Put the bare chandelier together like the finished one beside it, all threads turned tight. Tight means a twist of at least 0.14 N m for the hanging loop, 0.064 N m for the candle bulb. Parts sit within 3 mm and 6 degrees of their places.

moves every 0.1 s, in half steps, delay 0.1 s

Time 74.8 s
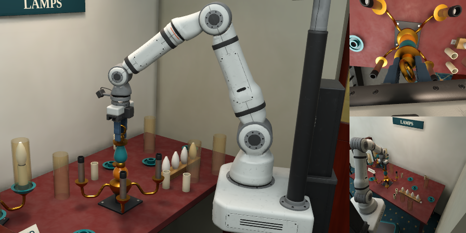C518 R460641612500600500542500591027e536532597

R499498497500608500500
R499498497500614500500
R499498497500614500490
R499498497500614500500
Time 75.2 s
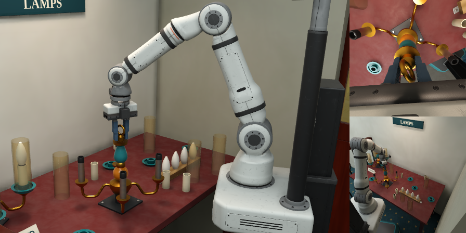C518 R460641612500600500595500532027e536532597

R499498497500616500500
R499498497500616500500
R501498498500614500500
R501498498500614500500
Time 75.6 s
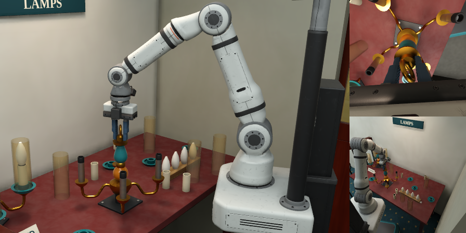C518 R460641612500600500592500460027e536532597

R501498498500614500500
R501498498500614500500
R501498498500614500500
R501498498500614500500
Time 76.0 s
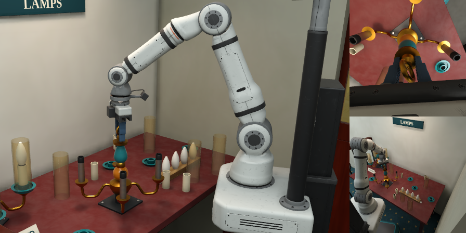C518 R460641612500600500533500406027e536532597

R501498498500616500500
R501498498501616498500
R501498496501614498500
R501498496500614500500
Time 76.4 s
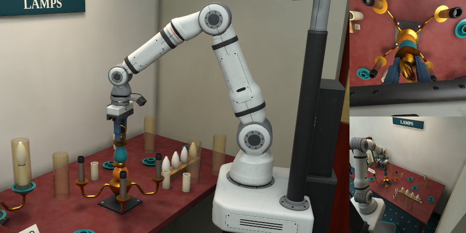C518 R460641612500600500443500418027e536532597

R501500496500614500500
R501500496500614500500
R501500496500614500500
R501500496500614500500
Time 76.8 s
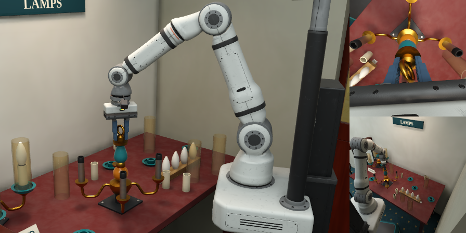C518 R460642612500600500401500486027e536532597

R500500496500616500500
R500500496500616500500
R500500496500614500500
R500500496500614500500
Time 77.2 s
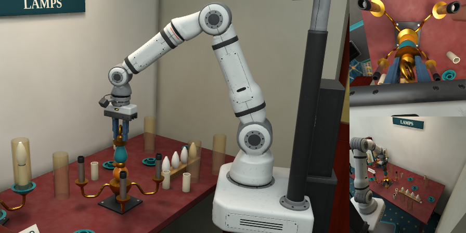C518 R460642612500600500423500564027e536532597

R500500496500614500500
R500498496500606500500
R500498496500568500500
R500498496500528500500
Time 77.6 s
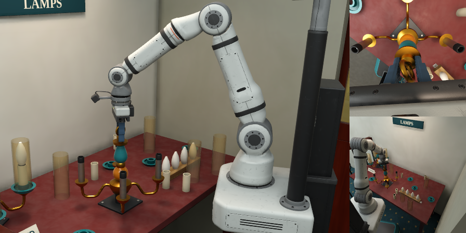C518 R460642612500600500489500599027e536532597

hold
hold
R501500498
hold
hold
hold
R500500500
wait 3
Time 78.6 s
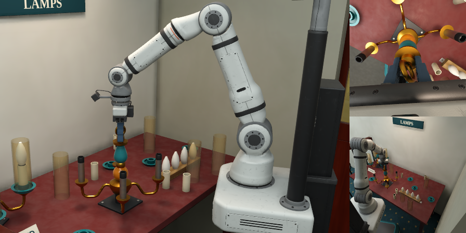C518 R460642612500600500495500600027e536532597

R500500500500500500527
R499500497500498500500
R499498497500496500500
R499498497500494500500
R500500500500488500500
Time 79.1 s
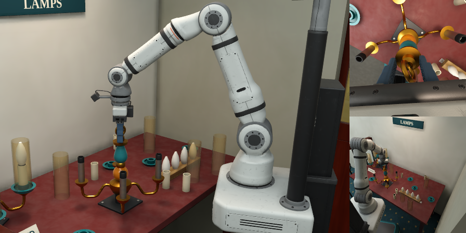C518 R460642612500600500493500600048e536532597

R500500500500452500500
R500500500500414500500
R502498501500396500500
R502500501500394500500
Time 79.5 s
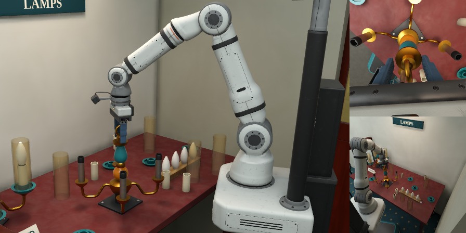C518 R460642612500600500443500582054e536532597

R500500500500392500500
R500500500500392500500
R500500500498392499500
R502500501498392499500
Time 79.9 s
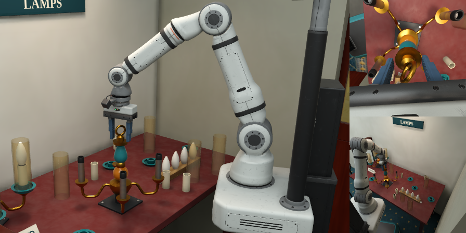C518 R460642612500600500401500516054e536532597

R500500500500392500500
R500498500500392500500
R500498500500392500500
R500500500500392500500
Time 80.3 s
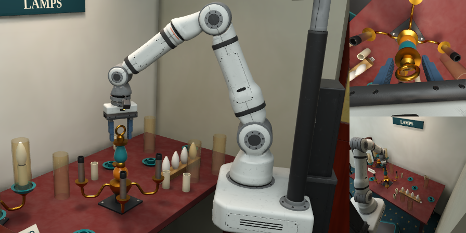C518 R460641612500600500420500441054e536532597

R500500500500392500500
R500500500500392500500
R500500500500392500500
R500500500500392500500
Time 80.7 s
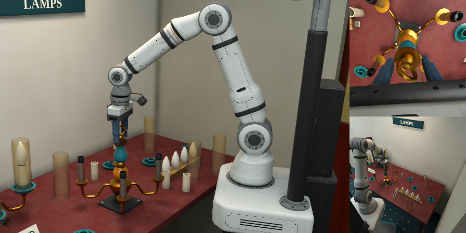C518 R460642612500600500477500403054e536532597

R500500500500392500500
R500500500500392500500
R500500500500392500500
R500498500500398500465
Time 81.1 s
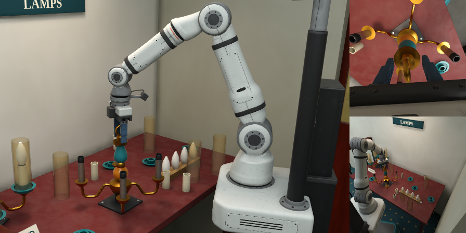C518 R460642612500600500562500421054e536532597

R500498500500434500500
R500500500500472500500
R500500500500492500500
R500500500500504500500
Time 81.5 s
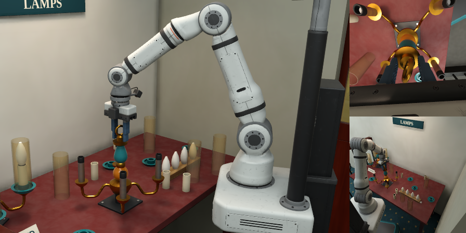C518 R460642612500600500583500444034e536532597

R500500500500542500500
R500500500500586500500
R502500501500608500500
R503500499500610500500
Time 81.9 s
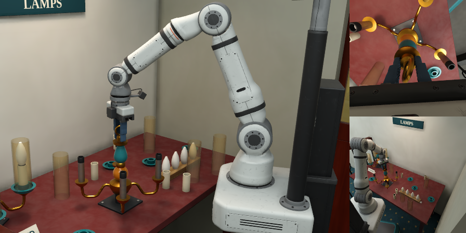C518 R460642612500600500553500415027e536532597

R503500499500610500500
R503500499500612500500
R503500497500612500500
R503500497500610500500
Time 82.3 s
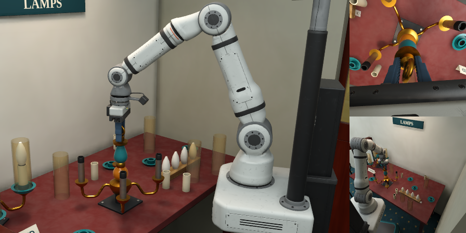C518 R460642612500600500475500403027e536532597

R503500497500610500500
R503500497500612500500
R502500494498612499500
R502500494498610499500
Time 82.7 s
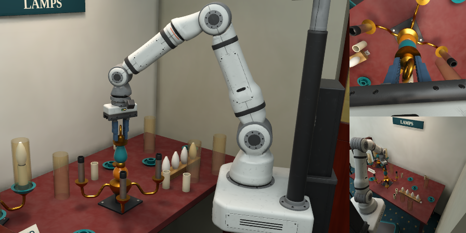C518 R460642612499600500412500453027e536532597

R502500494498610499500
R500500494500610500500
R500500494500612500500
R500500494498612499500
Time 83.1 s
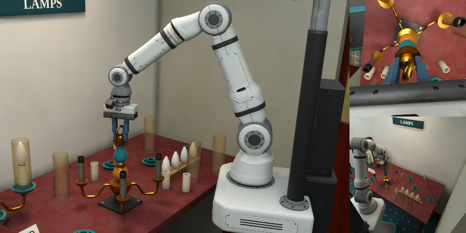C518 R460642612500600501405500532027e536532597

R500500494497610501500
R498500495499610502500
R498500495500612500500
R498500495500604500500
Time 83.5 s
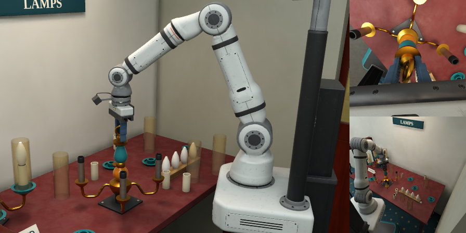C518 R460642612500600500459500591027e536532597

R498500495500564500500
R497500497499524502500
hold
hold
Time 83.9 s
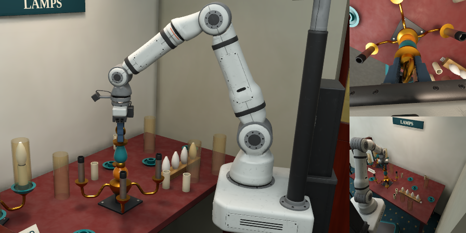C518 R460642612500600500497500600027e536532597

R500500500500500500500
hold
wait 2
R499500497500496500527
R497500497500494500500
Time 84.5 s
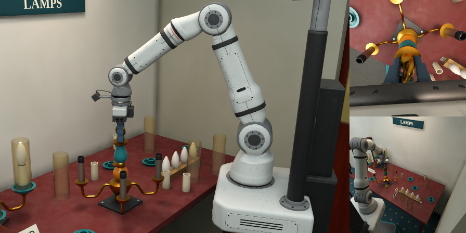C518 R460642612500600500498500600027e536532597

R497500497500494500500
R499500497500486500500
R500498500500450500500
R502498501500412500500
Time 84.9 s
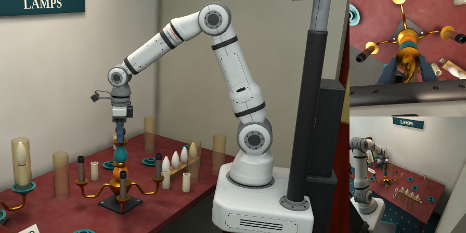C518 R460642612500600500491500600047e536532597

R500500500500392500500
R500500500498388499500
R500500500498388499500
R500500500500388500500
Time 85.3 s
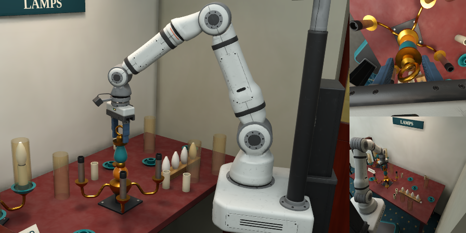C518 R460642612500600500421500561054e536532597

R500500500500388500500
R502498501500388500500
R502500501500388500500
R500500500500388500500
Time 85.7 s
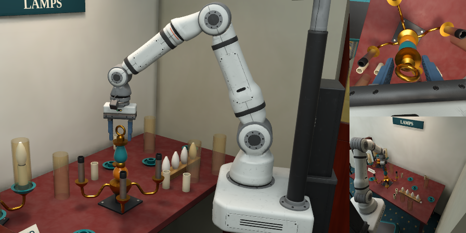C518 R460642612500600500400500493054e536532597

R500500500498388499500
R500500500498388499500
R500500500500388500500
R500500500500388500500
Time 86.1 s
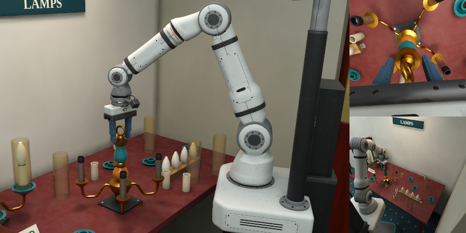C518 R460642612500600500438500422054e536532597

R500498500500388500500
R500498500500388500500
R500500500500388500500
R500500500500388500500
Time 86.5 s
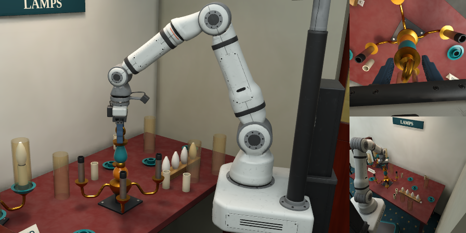C518 R460642612500600500516500401054e536532597

R500500500500388500500
R500500500500388500500
R500500500500388500500
R500500500500388500500
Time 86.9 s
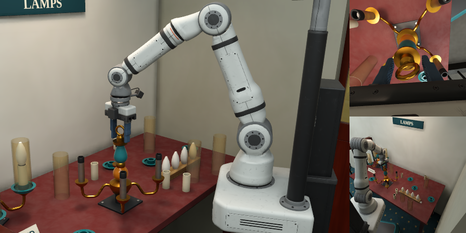C518 R460642612500600500583500445054e536532597

R500498500500388500500
R500498500500388500500
R500500500500388500500
R500500500498388499500
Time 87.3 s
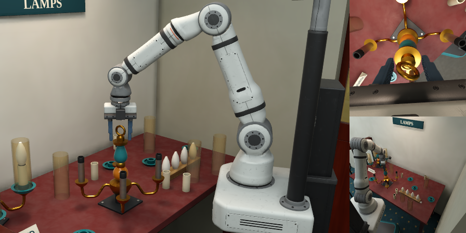C518 R460642612500600500594500534054e536532597

R501500498498388499500
R500500500499396502500
R500500500499434502500
R502498501500474500500
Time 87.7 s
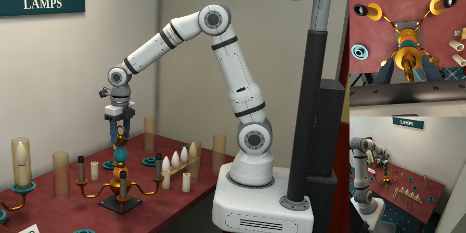C518 R460642612500600500544500590054e536532597

hold
R500500500500500500465
R500500500500502500500
hold
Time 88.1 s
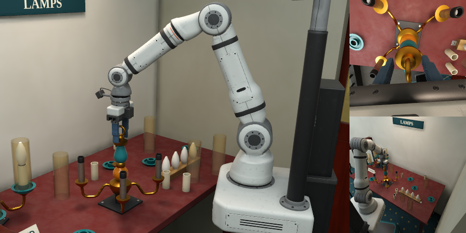C518 R460642612500600500539500592054e536532597

hold
hold
hold
hold
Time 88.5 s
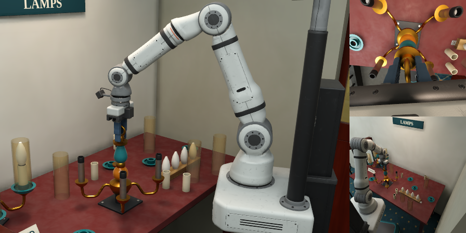C518 R460642612500600500540500592027e536532597

hold
R499500497500506500500
R499500497500542500500
R499500497500582500500
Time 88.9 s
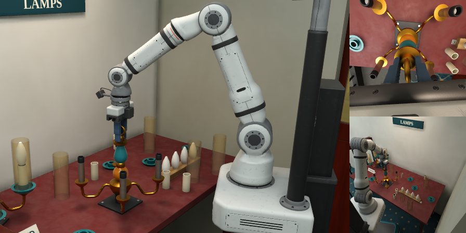C518 R460642612500600500550500586027e536532597

R499500497500602500500
R499500497500606500500
R499500497500606500500
R499500497500606500500
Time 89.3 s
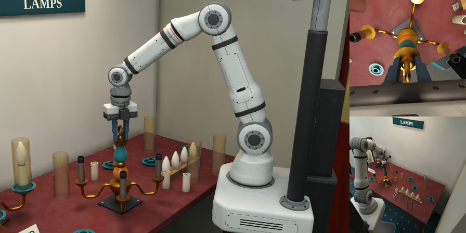C518 R460642612500600500593500537027e536532597

R499500497500606500500
R499500497500606500500
R499500497500606500500
R501500498500606500500
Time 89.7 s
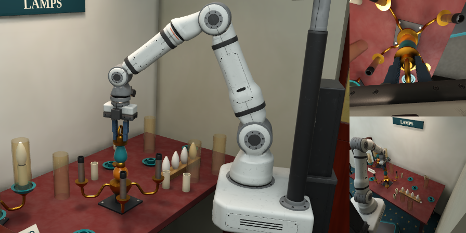C518 R460642612500600500588500453027e536532597

R501500498500606500500
R501500498500606500500
R501500498500606500500
R501500498500606500500
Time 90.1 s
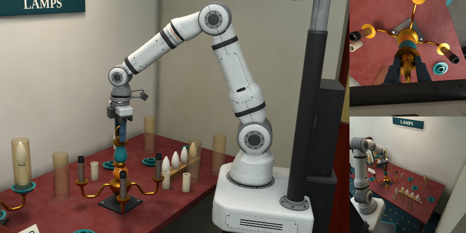C518 R460642612500600500531500405027e536532597

R501500498500606500500
R501500498500608500500
R501500498500608500500
R501500496500606500500
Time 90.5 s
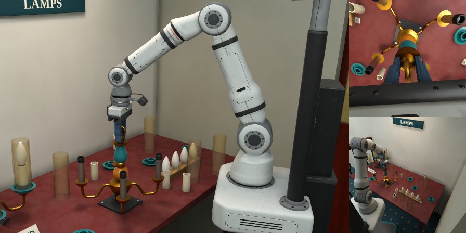C518 R460642612499600500454500411027e536532597

R501500496500606500500
R501500496500606500500
R501500496498606499500
R501500496498606499500
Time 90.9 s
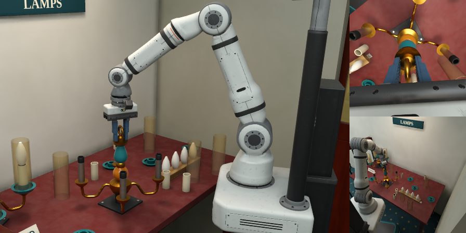C518 R460642612499600500409500459027e536532597

R501500496500606500500
R501500496500604500500
R500500496498590499500
R500500496498576499500
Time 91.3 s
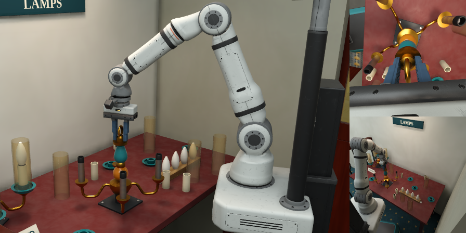C518 R460642612500600500405500533027e536532597

R501500496500572500500
R503500499500566500500
R503500499500540500490
R503500499500516500500
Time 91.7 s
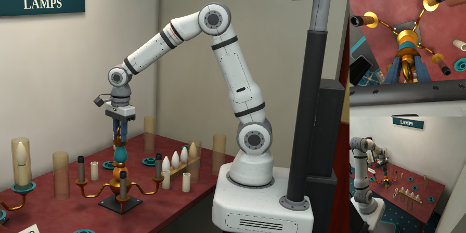C518 R460642612500600500432500573027e536532597

hold
hold
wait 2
R503500499500502500527
hold
